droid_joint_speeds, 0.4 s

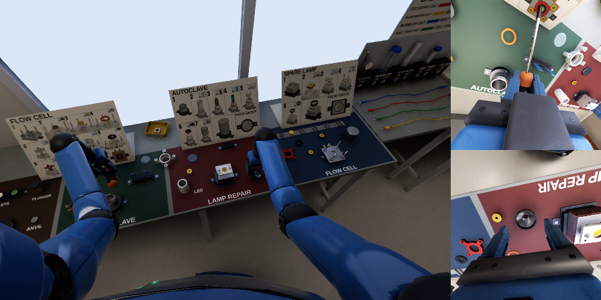R joints -12 27 60 0 -88 -6, 584 -110 81, 0 0 -100, -30 95 0, 73. L joints 38 26 73 12 -98 -4, 509 497 140, 13 -16 -98, 53 -82 21, 27. Torso joints 845. Base. Camera 103 4 910, 57 3 -82, 6 -100 0

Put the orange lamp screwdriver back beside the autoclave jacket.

[0.00, 0.00, -0.01, 0.00, 0.00, 0.00, 0.22, 0.34, -0.11, 0.10, -0.27, 0.11, -0.90, 1.00, 0.000, 0.000, 0.000, 0.000]
